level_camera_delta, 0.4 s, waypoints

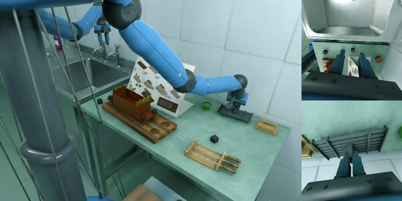R 471 636 995, 27 87 41, -84 0 55, 12. L -308 404 1411, 4 100 -5, 76 0 65, 36. Base. Camera 704, 0 51 86, 100 0 0

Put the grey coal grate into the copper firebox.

R386406454500520498488 L498499499500500500500 B500500500
